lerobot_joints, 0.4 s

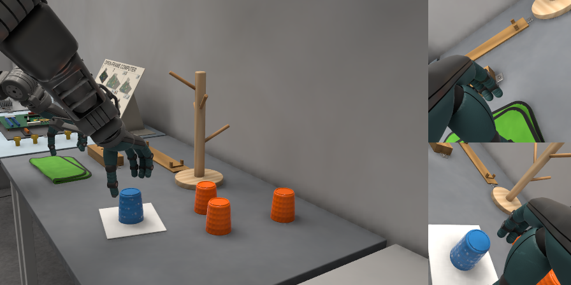R joints 53 85 -98 132 14 -24 54, 365 -251 920, 11 6 -99, 81 57 13, 75, tips 15 2 124, 21 92 125, 4 92 125, -13 93 122. L joints -6 35 -41 131 -10 -81 59, 358 142 891, 0 0 -100, -99 -11 0, 68, tips 15 -7 124, 21 -87 126, 4 -91 125, -12 -93 121. Torso joints 453. Base. Camera 7 -1094 1262, 55 79 -27, 82 -56 2
{"right_j1.pos": 53.0, "right_j2.pos": 85.5, "right_j3.pos": -98.0, "right_j4.pos": 132.0, "right_j5.pos": 13.6, "right_j6.pos": -23.7, "right_j7.pos": 53.7, "right_grip.pos": 78, "right_thumb_x.pos": 15.0, "right_thumb_y.pos": 1.9, "right_thumb_z.pos": 124.3, "right_index_x.pos": 21.1, "right_index_y.pos": 91.8, "right_index_z.pos": 125.2, "right_middle_x.pos": 3.7, "right_middle_y.pos": 92.0, "right_middle_z.pos": 125.0, "right_ring_x.pos": -12.7, "right_ring_y.pos": 92.6, "right_ring_z.pos": 121.8, "left_j1.pos": -6.4, "left_j2.pos": 35.3, "left_j3.pos": -41.0, "left_j4.pos": 131.1, "left_j5.pos": -10.0, "left_j6.pos": -80.9, "left_j7.pos": 58.6, "left_grip.pos": 71, "left_thumb_x.pos": 14.7, "left_thumb_y.pos": -6.6, "left_thumb_z.pos": 124.4, "left_index_x.pos": 20.7, "left_index_y.pos": -87.4, "left_index_z.pos": 125.7, "left_middle_x.pos": 4.1, "left_middle_y.pos": -91.4, "left_middle_z.pos": 125.2, "left_ring_x.pos": -12.1, "left_ring_y.pos": -93.0, "left_ring_z.pos": 121.4, "t1.pos": 452.9, "forward.pos": 0.0, "left.pos": 0.0, "turn_left.pos": 0.0}

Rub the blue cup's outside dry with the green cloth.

{"right_j1.pos": 67.5, "right_j2.pos": 79.0, "right_j3.pos": -107.7, "right_j4.pos": 126.0, "right_j5.pos": 50.7, "right_j6.pos": -20.9, "right_j7.pos": 11.4, "right_grip.pos": 78, "right_thumb_x.pos": 15.1, "right_thumb_y.pos": 2.0, "right_thumb_z.pos": 124.3, "right_index_x.pos": 20.8, "right_index_y.pos": 91.6, "right_index_z.pos": 125.0, "right_middle_x.pos": 4.0, "right_middle_y.pos": 91.5, "right_middle_z.pos": 124.8, "right_ring_x.pos": -12.6, "right_ring_y.pos": 91.9, "right_ring_z.pos": 121.8, "left_j1.pos": -7.0, "left_j2.pos": 34.6, "left_j3.pos": -41.9, "left_j4.pos": 126.8, "left_j5.pos": -11.7, "left_j6.pos": -76.7, "left_j7.pos": 59.8, "left_grip.pos": 58, "left_thumb_x.pos": 15.7, "left_thumb_y.pos": -16.8, "left_thumb_z.pos": 124.5, "left_index_x.pos": 20.7, "left_index_y.pos": -80.6, "left_index_z.pos": 125.8, "left_middle_x.pos": 4.1, "left_middle_y.pos": -84.4, "left_middle_z.pos": 125.2, "left_ring_x.pos": -12.1, "left_ring_y.pos": -84.0, "left_ring_z.pos": 121.4, "t1.pos": 453.5, "forward.pos": 0.0, "left.pos": 0.0, "turn_left.pos": 0.0}
